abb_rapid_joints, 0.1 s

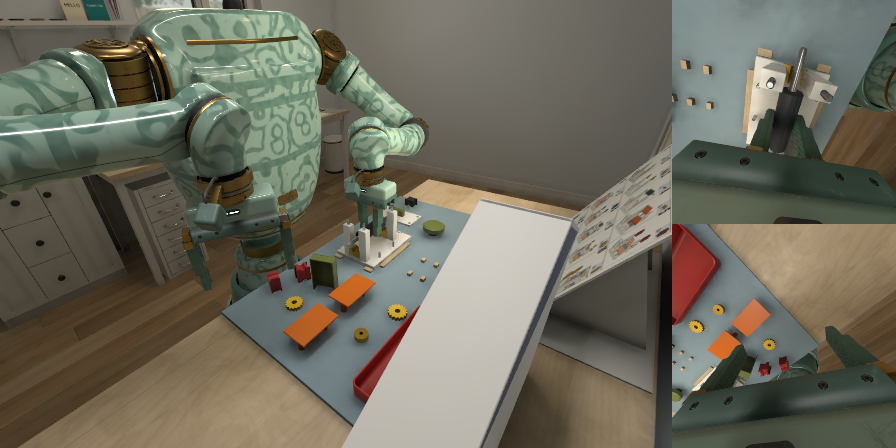R joints 84 63 -86 134 114 -107 135, 351 -241 171, 1 1 -100, -50 -87 -1, 110. L joints 49 30 -71 125 101 -134 43, 320 99 71, 0 1 -100, -100 0 0, 27. Torso joints 328. Base. Camera 712 -423 450, -61 63 -49, 74 67 -7
T_ROB_R: MoveAbsJ [84.0,63.0,-85.7,134.5,114.2,-106.8,135.2], vmax, fine, tool0;
T_ROB_R: g_MoveTo 110.0;
T_ROB_L: MoveAbsJ [49.1,30.1,-71.3,125.4,100.6,-134.1,42.9], vmax, fine, tool0;
T_ROB_L: g_MoveTo 27.4;
Set_torso [327.8];
Set_base [0.0,0.0,0.0];

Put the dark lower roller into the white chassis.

T_ROB_R: MoveAbsJ [84.0,63.1,-85.7,134.5,114.1,-106.8,135.2], vmax, fine, tool0;
T_ROB_L: MoveAbsJ [47.3,30.0,-71.0,124.6,97.8,-133.1,40.9], vmax, fine, tool0;
T_ROB_L: g_MoveTo 0.0;
Set_base [-0.1,-0.1,0.0];
